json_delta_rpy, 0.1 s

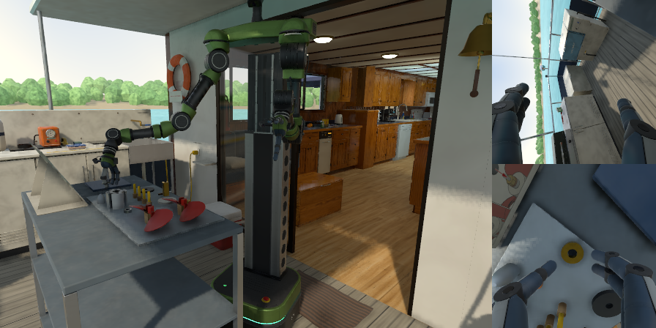R 554 -548 64, -1 0 -100, -92 -40 1, 51, tips 0 -35 145, 12 34 146, -12 34 146. L 496 313 331, 91 20 -37, -36 -8 -93, 126, tips 0 75 145, 12 -74 147, -12 -74 147. Base. Camera 1489 744 456, -86 -47 -20, -48 87 0

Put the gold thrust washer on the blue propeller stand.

{"right": {"position": {"x": -0.1, "y": 0.3, "z": -2.3}}}
